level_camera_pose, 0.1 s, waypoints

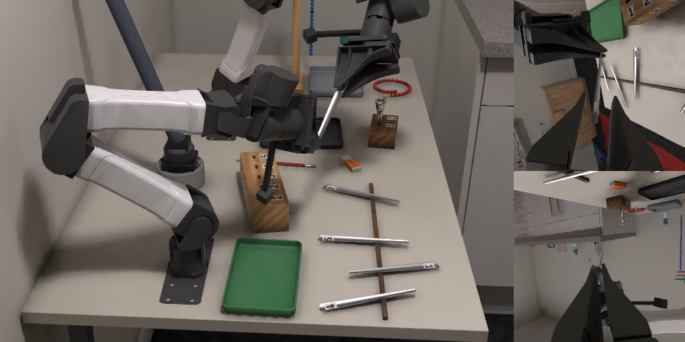R 99 651 1271, 59 33 74, -80 10 59, 8. L 153 576 1365, -26 56 -78, 40 80 44, 30. Camera 815, 0 48 88, 100 1 0
R525663568559533574420510559008 L538644591474556422540580544030

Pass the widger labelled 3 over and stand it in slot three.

R525663568560534573421510560000 L537645590474556422540580544030
